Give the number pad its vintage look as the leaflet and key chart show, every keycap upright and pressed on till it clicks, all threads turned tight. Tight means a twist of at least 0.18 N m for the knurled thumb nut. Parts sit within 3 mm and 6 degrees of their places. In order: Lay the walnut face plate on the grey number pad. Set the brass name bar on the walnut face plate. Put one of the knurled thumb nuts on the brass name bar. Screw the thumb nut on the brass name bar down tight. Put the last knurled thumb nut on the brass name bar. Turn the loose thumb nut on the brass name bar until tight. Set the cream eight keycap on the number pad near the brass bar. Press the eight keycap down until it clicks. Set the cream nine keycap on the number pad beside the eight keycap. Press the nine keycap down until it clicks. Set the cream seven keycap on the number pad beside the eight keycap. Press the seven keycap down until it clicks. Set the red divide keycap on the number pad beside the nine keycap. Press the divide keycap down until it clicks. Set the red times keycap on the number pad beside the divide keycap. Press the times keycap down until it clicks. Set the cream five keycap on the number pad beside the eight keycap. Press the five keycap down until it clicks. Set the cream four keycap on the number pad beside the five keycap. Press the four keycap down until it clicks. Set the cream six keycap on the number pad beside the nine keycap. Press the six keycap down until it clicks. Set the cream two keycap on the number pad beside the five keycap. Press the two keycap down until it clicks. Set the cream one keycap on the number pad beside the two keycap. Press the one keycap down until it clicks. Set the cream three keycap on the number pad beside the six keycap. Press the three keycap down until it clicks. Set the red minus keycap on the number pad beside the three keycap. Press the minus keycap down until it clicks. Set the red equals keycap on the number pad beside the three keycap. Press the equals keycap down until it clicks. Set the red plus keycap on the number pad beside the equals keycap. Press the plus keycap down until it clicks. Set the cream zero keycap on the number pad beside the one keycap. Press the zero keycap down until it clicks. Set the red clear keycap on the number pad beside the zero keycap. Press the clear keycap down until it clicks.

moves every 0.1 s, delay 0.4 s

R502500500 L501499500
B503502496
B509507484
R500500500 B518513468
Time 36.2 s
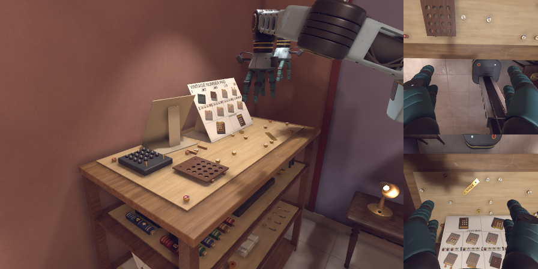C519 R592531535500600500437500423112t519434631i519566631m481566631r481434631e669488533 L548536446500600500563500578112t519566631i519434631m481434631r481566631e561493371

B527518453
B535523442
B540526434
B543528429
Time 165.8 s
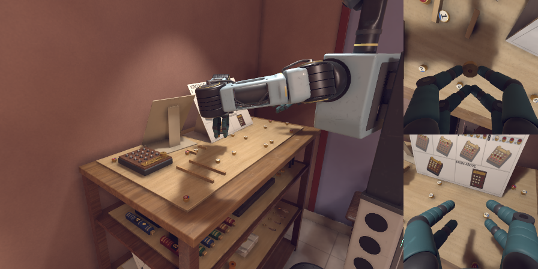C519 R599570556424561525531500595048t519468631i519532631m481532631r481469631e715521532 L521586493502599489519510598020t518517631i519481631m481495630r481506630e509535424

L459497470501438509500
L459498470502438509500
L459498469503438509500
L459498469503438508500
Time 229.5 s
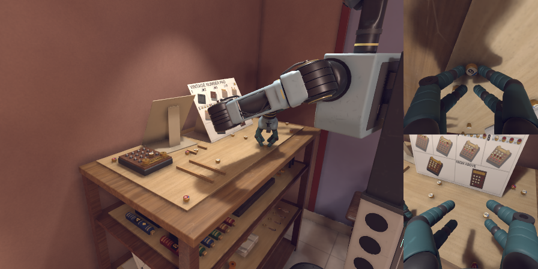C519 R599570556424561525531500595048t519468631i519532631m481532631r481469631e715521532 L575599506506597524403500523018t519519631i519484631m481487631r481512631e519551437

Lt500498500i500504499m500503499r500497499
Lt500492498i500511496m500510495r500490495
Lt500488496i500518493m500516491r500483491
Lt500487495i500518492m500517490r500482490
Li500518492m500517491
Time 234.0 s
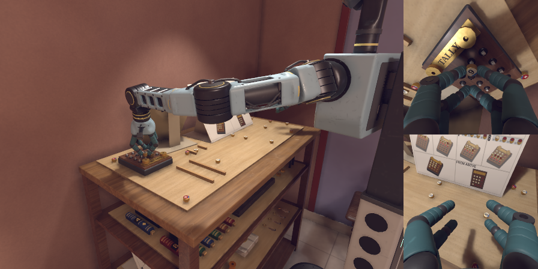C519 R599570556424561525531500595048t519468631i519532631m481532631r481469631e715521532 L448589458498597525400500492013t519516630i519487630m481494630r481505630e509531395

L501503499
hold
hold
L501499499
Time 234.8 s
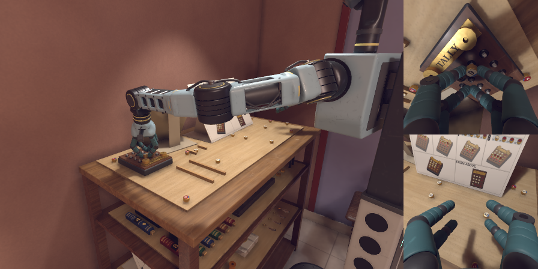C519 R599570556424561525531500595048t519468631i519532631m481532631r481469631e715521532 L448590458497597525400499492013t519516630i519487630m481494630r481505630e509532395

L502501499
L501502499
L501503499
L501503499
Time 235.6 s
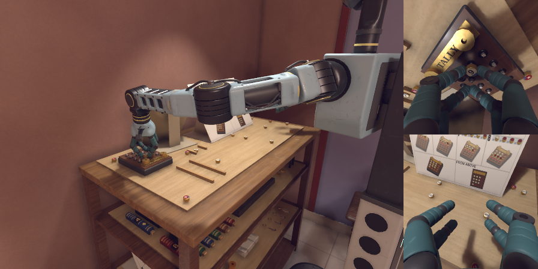C519 R599570556424561525531500595048t519468631i519532631m481532631r481469631e715521532 L448590458498597525400499495013t519516630i519487630m481494630r481505630e508532395

hold
L501500500t500495498i500510496m500509496r500491496
L501499500t500499500i500499500m500501500r500501500
Lt500502500i500498500m500498500r500502500
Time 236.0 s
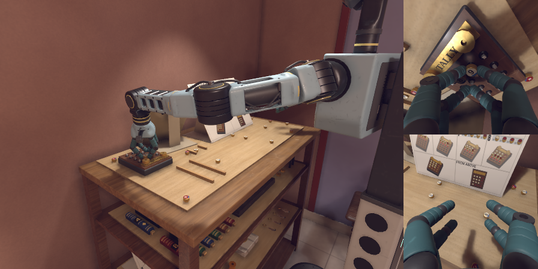C519 R599570556424561525531500595048t519468631i519532631m481532631r481469631e715521532 L448591458498597525400499495013t519516630i519487630m481494630r481505630e509532395

L501498500t500504500i500496500m500496500r500504500
L501496499t500508500i500493500m500487500r500512500
L501493499t500508500i500493500m500487500r500514500
L500488499t500503501i500495501m500489501
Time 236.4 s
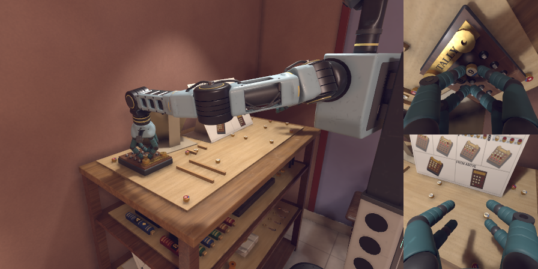C519 R599570556424561525531500595048t519468631i519532631m481532631r481469631e715521532 L448591458498597525400499495015t519517630i519485631m481493630r481506631e509532396

L497485500t500498500i500498500r500507500
L491487500
L486491501t500498500
L485496501m500499500
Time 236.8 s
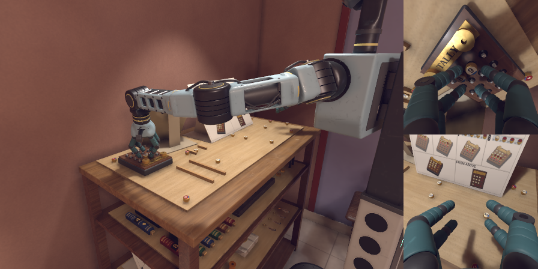C519 R599570556424561525531500595048t519468631i519532631m481532631r481469631e715521532 L448590458498597525400499495029t519525630i519479631m481482630r481517631e509532395

L487499501
L493502500
L497504500
L500511500
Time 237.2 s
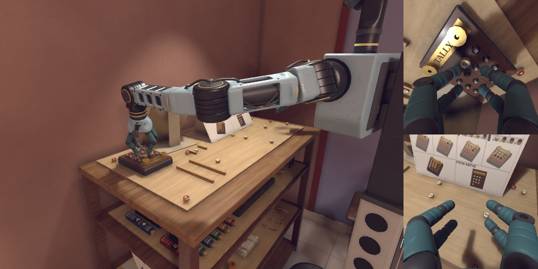C519 R599570556424561525531500595048t519468631i519532631m481532631r481469631e715521532 L445586458498597525400500495028t519522631i519478631m481479631r481521631e508531398

L501516501
L501515501
L500512501i500498502
L498497499
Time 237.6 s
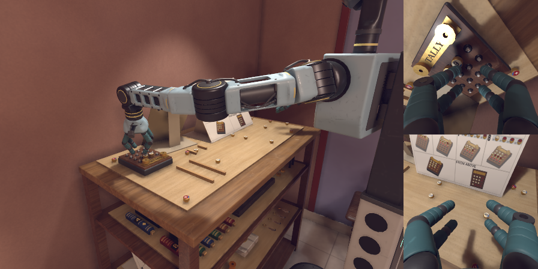C519 R599570556424561525531500595048t519468631i519532631m481532631r481469631e715521532 L442587458498597525400500495028t519522631i519478631m481478631r481521631e507531402

L497483498i500494504
L497481498i500494504
L500484498i500497502
Li500501500
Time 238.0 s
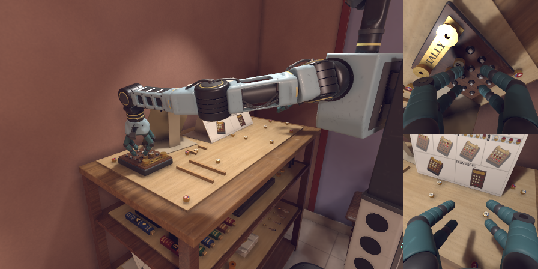C519 R600570556424560525531500595048t519468631i519532631m481532631r481469631e715521532 L443589459499597524400500495023t519522631i519482628m481478631r481521631e507532404

L503495499
hold
hold
hold
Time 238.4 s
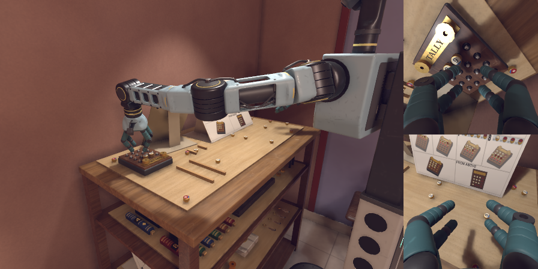C519 R599570556425561525531500595048t519468631i519532631m481532631r481469631e715521532 L442585458498597525400500495029t519522631i519476632m481478631r481521631e507531402

hold
L503498500
hold
L502499500
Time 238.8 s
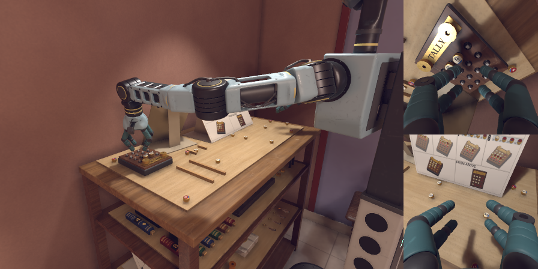C519 R599570556424561525531500595048t519468631i519532631m481532631r481469631e715521532 L442584458498597525400499495028t519522631i519478632m481478631r481521631e507530402

hold
hold
L508490503500504500500t499507500i500493499m500493500r500507500
L517482507499509501500
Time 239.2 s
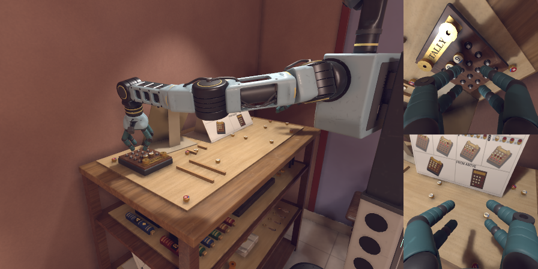C519 R599570556424561525531500595048t519468631i519532631m481532631r481469631e715521532 L442584458498597525400499495028t519522631i519478631m481478631r481521631e507530402

L535478515497519502500i500494500
L552482523496527502500t500502500
L565488529495534502500
L572494533495538501500
L575498535495540501500
L576501535496540500500
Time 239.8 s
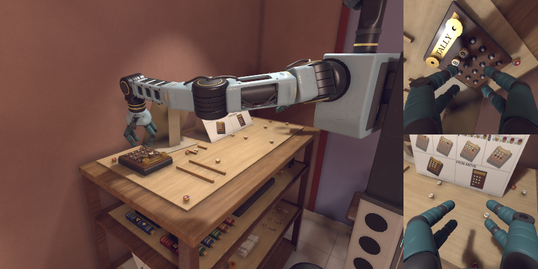C519 R599570556424561525531500595048t519468631i519532631m481532631r481469631e715521532 L447580460499597524400498504040t518528631i519472631m481472631r481527631e507529400

L577502535497540499500
L577502535498540498500
L577502535498539497500
L576502535499538497500e498505534
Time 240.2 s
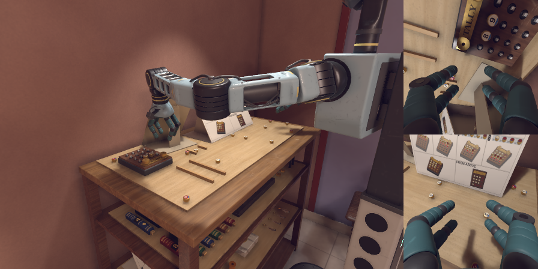C519 R599570556424561525531500595048t519468631i519532631m481532631r481469631e715521532 L468577470505598517409497542041t518529631i519471631m481471631r481528631e508529397

L576501535499538497500
L576501535500537496500
L577502535500537495500
L575502535501536495500
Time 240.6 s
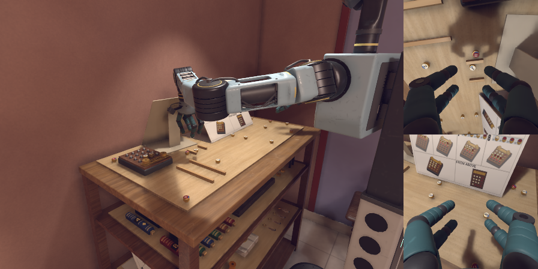C519 R599570556424561525531500595048t519468631i519532631m481532631r481469631e715521532 L493578482511599510436499577041t518529631i519471631m481471631r481528631e507531403

L572502532502534495500
L565501529502531495500
L553500523502525495500
L539500517502518496500
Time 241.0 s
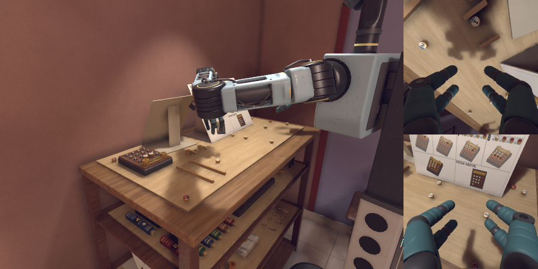C519 R599570556424561525531500595048t519468631i519532631m481532631r481469631e715521532 L518578493517598503474502596041t518529631i519471631m481471631r481528631e508533416

L523500509
L511500503501505499500
L503500500
hold
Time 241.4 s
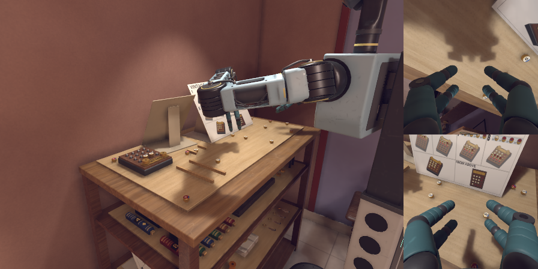C519 R599570556424561525531500595048t519468631i519532631m481532631r481469631e715521532 L539579503522597497510501600041t518529631i519471631m481471631r481528631e511536431

hold
hold
hold
hold
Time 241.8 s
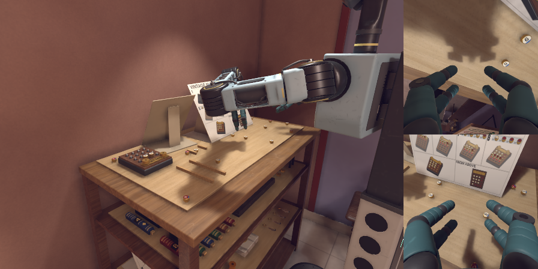C519 R599570556424561525531500595048t519468631i519532631m481532631r481469631e715521532 L545579506524597496519500598041t518529631i519471631m481471631r481528631e513537435

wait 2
L500500498 B501497495
B504488481
B507477463
B510468449
B511465445
L503499501500500500500 B510468450
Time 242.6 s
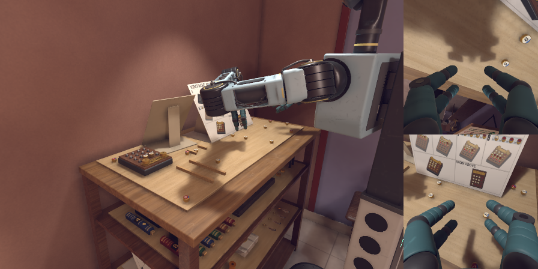C519 R600570556425561525531500595048t519468631i519532631m481532631r481469631e716521532 L546579506524597496519500598041t518529631i519471631m481471631r481528631e513537436

B507477463
B503489481
B503493487
B508487476
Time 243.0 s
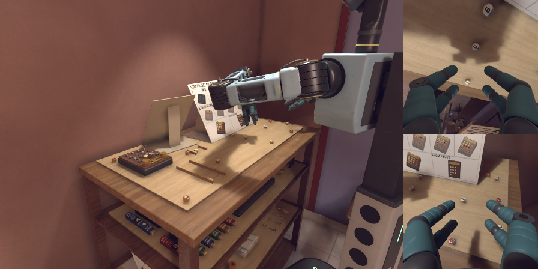C519 R624570570429561535544500590048t519468631i519532631m481532631r481468631e736521530 L564579528523597492532500595041t518529631i519471631m481471631r481528631e522537462

L500500501 B514476457
B518469445
B518468444
B515473453
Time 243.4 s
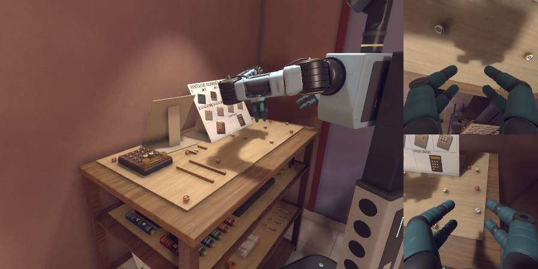C519 R640569576431561540550499586048t519468631i519532631m481532631r481468631e747521528 L576579538523597491539499592041t518529631i519471631m481471631r481528631e529537475

B509483470
hold
hold
hold
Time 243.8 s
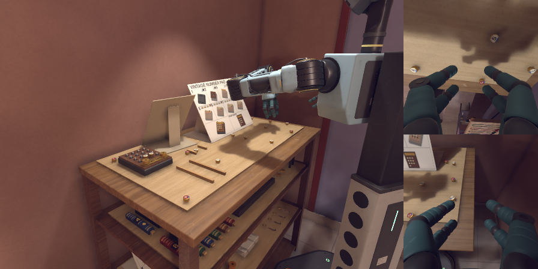C519 R667571587438561549562500578048t519468631i519532631m481532631r481468631e766521522 L598580559521597487552500585041t518529631i519471631m481471631r481528631e543537503

hold
hold
hold
hold
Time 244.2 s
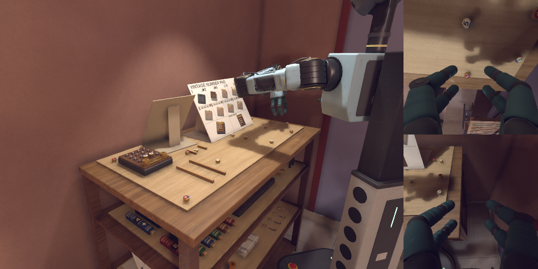C519 R676569588441560553566499575048t519468631i519532631m481532631r481468631e773521520 L606579564521597487557499582041t518529631i519471631m481471631r481528631e548537511

hold
hold
hold
hold
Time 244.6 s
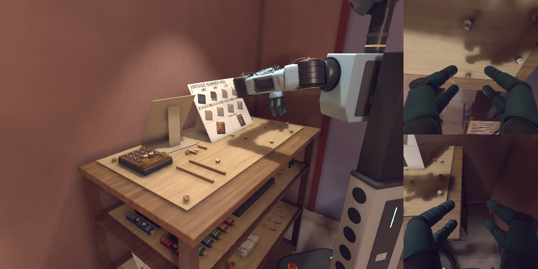C519 R676570589440561553566500575048t519468631i519532631m481532631r481468631e773521520 L607579564521597486557500582041t518529631i519471631m481471631r481528631e548537512

hold
hold
L510502508
L521505519
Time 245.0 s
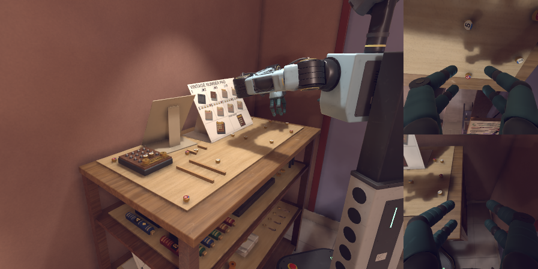C519 R676570589441561553566500575048t519468631i519532631m481532631r481468631e773521520 L606579564521597487557499582041t518529631i519471631m481471631r481528631e548537512

L538508533
L550511543
L556515548
L554519546501500501500
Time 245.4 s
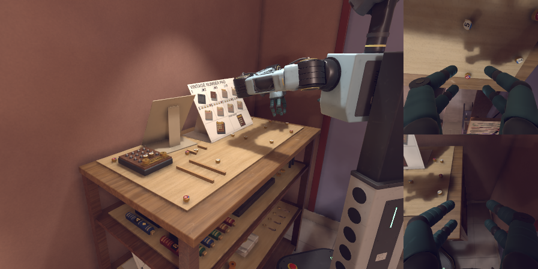C519 R676570589441561553566500575048t519468631i519532631m481532631r481468631e773521520 L607579564521597486557499582041t518529631i519471631m481471631r481528631e549537512

L540523534
L524525520
L511519509502500500500
hold
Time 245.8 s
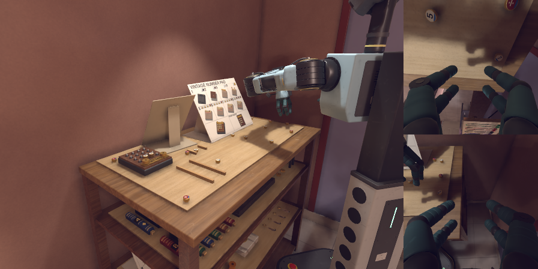C519 R676570589441561553566500575048t519468631i519532631m481532631r481468631e773521520 L621583577521597485557500582041t518529631i519471631m481471631r481528631e565537523

hold
hold
hold
L499508498500502500500t500496500i500505500m500505500r500495500
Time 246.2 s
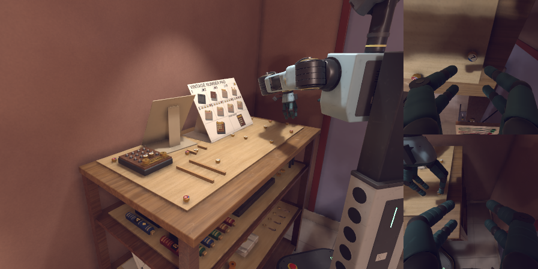C519 R676570589441561553566500575048t519468631i519532631m481532631r481468631e773521520 L632591586520597485557501582041t518529631i519471631m481471631r481528631e580537529

L498517498500503499500
L498522498500503499500t500496500i500506500m500505500
L498521498t500496500i500506500m500505500r500495500
L499514498t500496500i500506500m500505500r500496500
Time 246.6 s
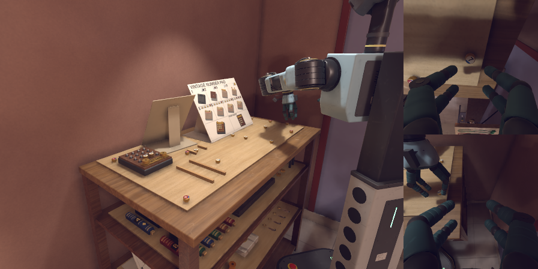C519 R676570589440561553566500575048t519468631i519532631m481532631r481468631e773521520 L632591587520597486557500582041t518529631i519471631m481471631r481528631e580538529

L499508499t500496500i500506500m500505500r500496500
Lt500496500i500506500m500505500r500496500
Lt500496500i500506500m500505500r500496500
Lt500496500i500506500m500505500r500496500
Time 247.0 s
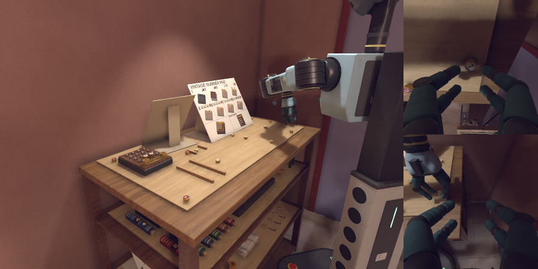C519 R676570589441561553566500575048t519468631i519532631m481532631r481468631e773521520 L632597587520597485559500580031t518524631i519477631m481476631r481523631e581540529

Lt500496500i500506500m500505500r500496500
Lt500501500i500501499m500505500r500496500
Lt500501500i500501499m500505500r500496500
Lm500505500r500496500
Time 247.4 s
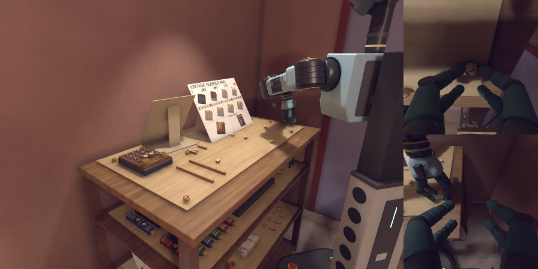C519 R676570589440561553566500575048t519468631i519532631m481532631r481468631e773521520 L632600587520597485559500580020t518519631i519483631m481482631r481519631e582541528

Lm500505500r500496500
Lm500505500r500496500
Lm500505500r500501500
Lt500497499i500505498m500504498r500497498
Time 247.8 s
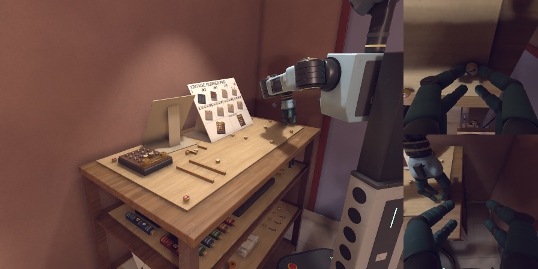C519 R676570589440561553566500575048t519468631i519532631m481532631r481468631e773521520 L632600587520597485559500580018t518519631i519485631m481488631r481514631e582541528

Lt500492498i500512496m500509495r500491496
hold
Lt500495498i500508497m500504497r500494498
L499498498t500495498i500509497m500505498r500494498
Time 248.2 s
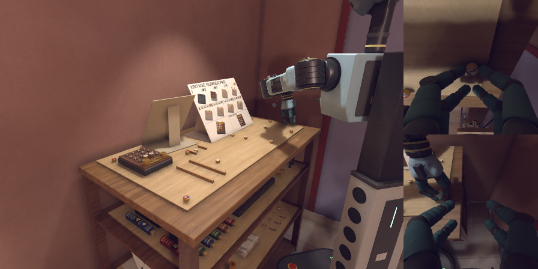C519 R676570589440561553566500575048t519468631i519532631m481532631r481468631e773521520 L632600587520597485559500580018t518519631i519485631m481493631r481511631e582541528

L499496498t500494498
L494493495500498501500i500510496m500506497r500493497
L485492489500493503500m500507497
L471492478500484506500
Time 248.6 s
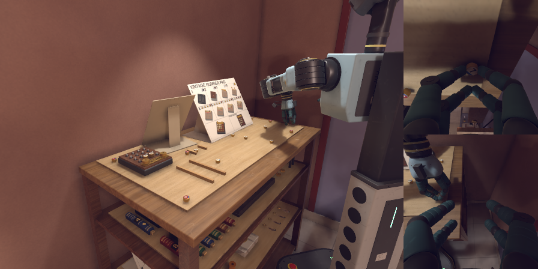C519 R676570589440561553566500575048t519468631i519532631m481532631r481468631e773521520 L632600587520597485559500580014t518517631i519487631m481496629r481508629e582541528

L455492467500475508500t500493498i500511496r500493497
L442493457499468510500t500492497i500513495m500509495r500491496
L434494451499463510500t500491497i500515494m500511494r500489495
L431495449500461510500t500490496i500517493m500513493r500487494
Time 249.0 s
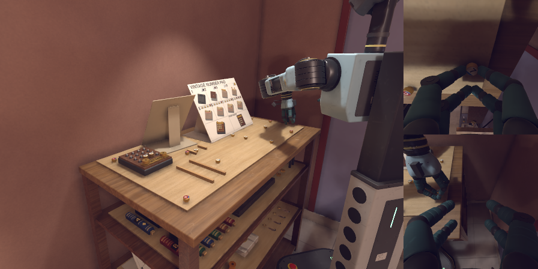C519 R676570589440561553566500575048t519468631i519532631m481532631r481468631e773521520 L631598586520597486559500581014t518517630i519487631m481496630r481508629e579540528

L431496448500460510500t500489496i500518492m500514493r500485493
L430497447501459510500t500488496m500515492
L430497447501459509500i500518491
L430497447502459508500
